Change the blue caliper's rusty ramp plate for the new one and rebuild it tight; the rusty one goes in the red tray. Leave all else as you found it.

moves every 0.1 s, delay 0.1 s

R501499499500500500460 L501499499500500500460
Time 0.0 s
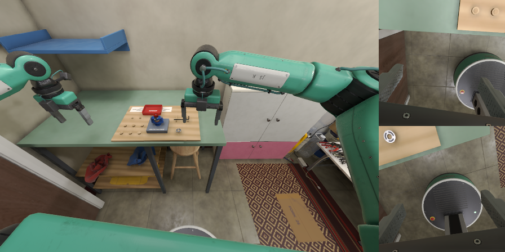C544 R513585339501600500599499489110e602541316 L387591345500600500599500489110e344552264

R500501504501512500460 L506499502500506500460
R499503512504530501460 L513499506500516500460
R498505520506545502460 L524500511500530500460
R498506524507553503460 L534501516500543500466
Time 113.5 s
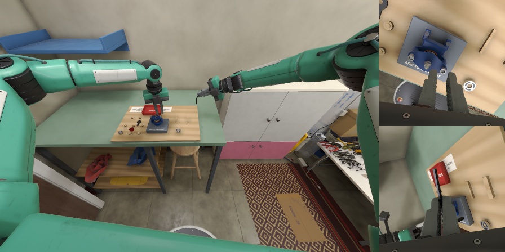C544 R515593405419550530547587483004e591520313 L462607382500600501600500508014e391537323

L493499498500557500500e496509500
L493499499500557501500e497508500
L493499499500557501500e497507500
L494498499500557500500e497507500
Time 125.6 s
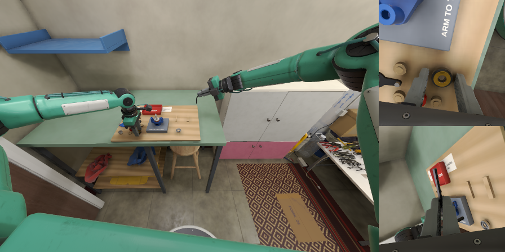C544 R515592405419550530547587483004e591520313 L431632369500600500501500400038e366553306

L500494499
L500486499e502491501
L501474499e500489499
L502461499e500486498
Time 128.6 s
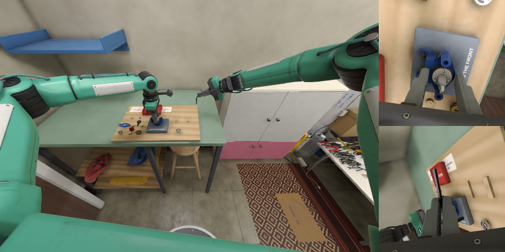C544 R515593405419550530547587483004e591520313 L456619382500600500501500400027e386548322

hold
L500494499e503495501
L500485499
L501475499
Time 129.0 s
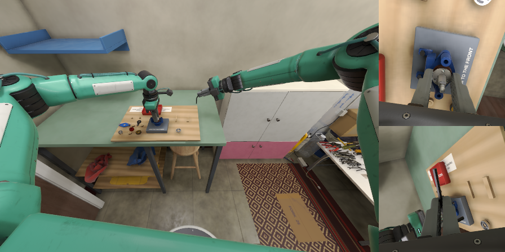C544 R515592405419550530547587483004e591520313 L456617382500600500501500400026e386546322

L501469498
L492472499
L477480501
L463490502e482499487
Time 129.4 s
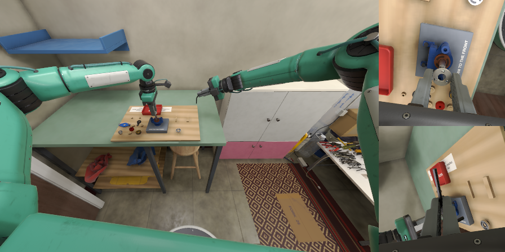C544 R515592405419550530547587483004e591520313 L452606382500600500501500400026e383542319

L453498503e478503484
L454509503e479508485
L462524502e484513489
L476536501e492515496
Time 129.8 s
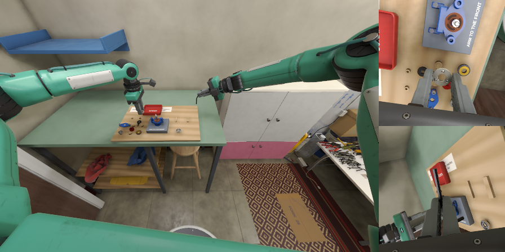C544 R515593405419550530547587483004e592520313 L434610384501600500501500400026e374545313

L490543500e499517502
L499540500
L501533499
L501523499
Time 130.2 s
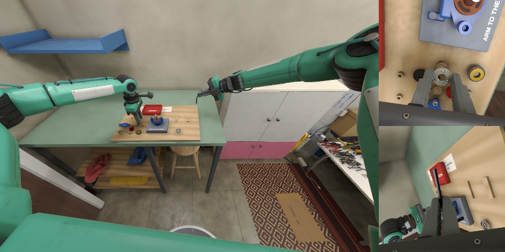C544 R515592405419550530547587483004e591520313 L431627384500600500501500400026e374551313

L501515499
L501508499
hold
hold
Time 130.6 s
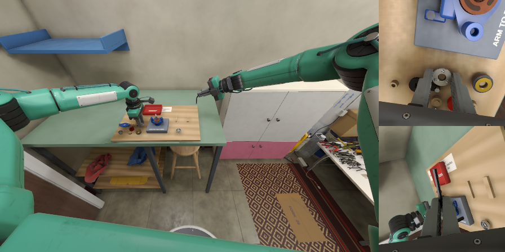C544 R515592405419550530547587483004e591520313 L431632384500600500501500400026e374553314

hold
L501499499500500500512
hold
hold
hold
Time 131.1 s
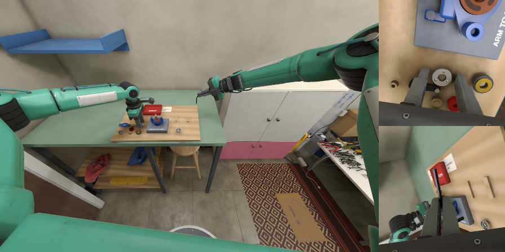C544 R515592405419550530547587483004e591520313 L431632384500600500501500400038e374554314

L501494498
L501487498
L501476499
L501465499e501485499
L505456498
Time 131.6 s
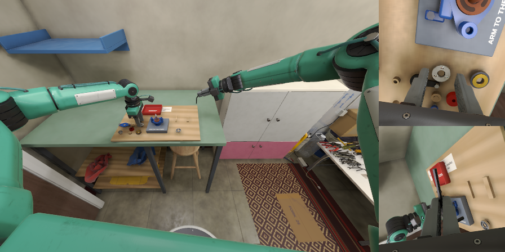C544 R515592405419550530547587483004e591520313 L431625384500600500501500400038e373550313

L514454497
L527462496
L539476496
L544489496e525490518
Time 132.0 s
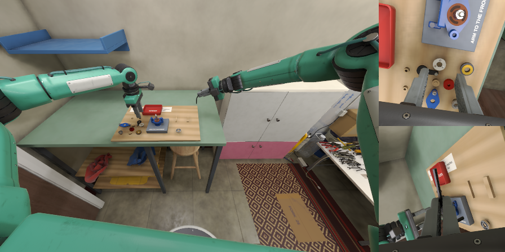C544 R515593405419550530547587483004e592520313 L439609383500600500501500400038e378544315

L541496496
L532498496
L523499496
L513499497
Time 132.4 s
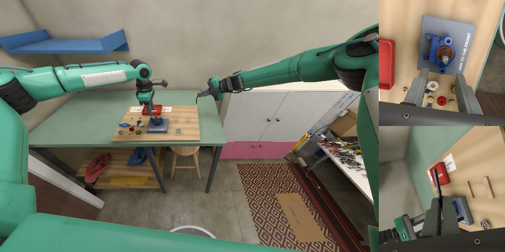C544 R515593405419550530547587483004e591520313 L454607382500600500501500400038e385542321

L506499498
hold
hold
hold
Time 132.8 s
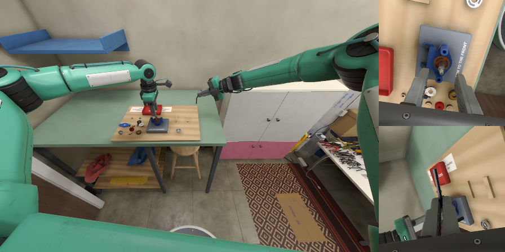C544 R515593405419550530547587483004e591520313 L456607382500600500501500400038e386542321

L500507499
L501516500
L501524499
L501526500
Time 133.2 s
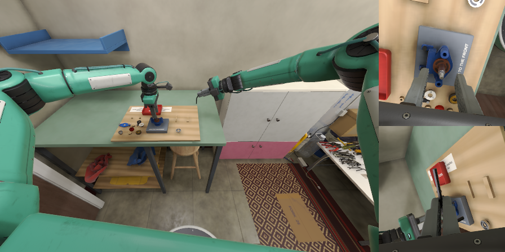C544 R515593405419550530547587483004e591520313 L456613382500600500501500400038e386545322

L500522499e504508504
L500515499
hold
L501502498
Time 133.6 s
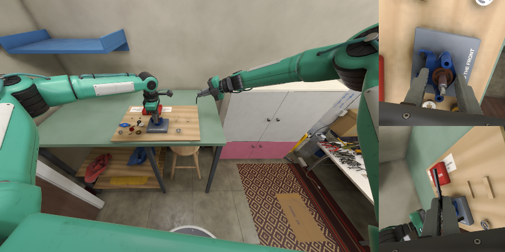C544 R515592405419550530547587483004e591520313 L456621382500600500501500400038e386547322

hold
hold
L500498499500500500481
hold
hold
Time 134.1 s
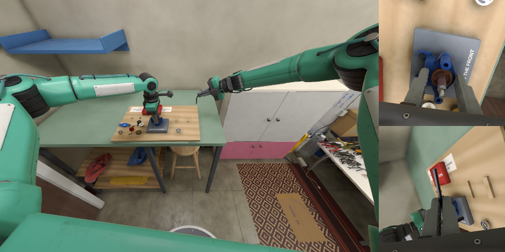C544 R515593405419550530547587483004e591520313 L456621382500600500501500400030e386547322

hold
L501497499
L501488499
L501477499
L501465499
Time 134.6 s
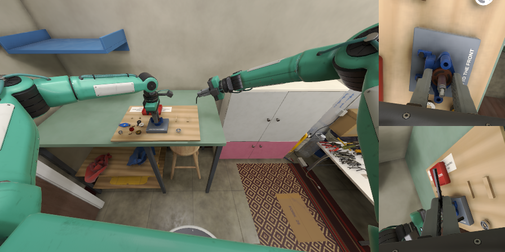C545 R515593405419550530547587483004e591520312 L456619382500600499501499400028e386546322

L500460501
L494464514e507487502
L488477528e512492506
L483492541e518503512
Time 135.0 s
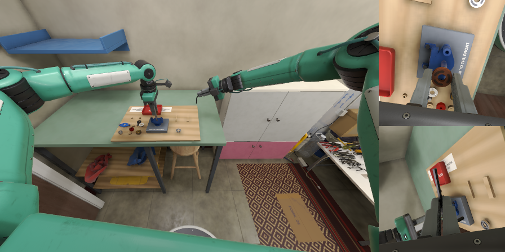C544 R515592405419550530547587483004e591520313 L454605386501600500501500400028e388542323

L479499549e522507514
L478500551e527510517
L479500550e531511517
L481510545e535515519
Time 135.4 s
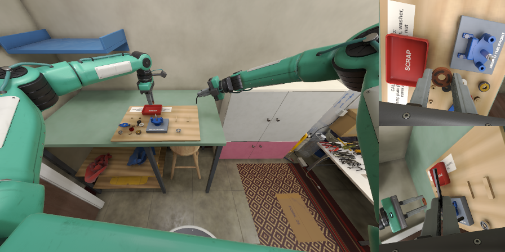C545 R515593405419550530547587483004e591520313 L446605406501600499501499400028e398545328

L483521538e534519517
L490532524e525522512
L496535509e514521508
L499530500e506516503
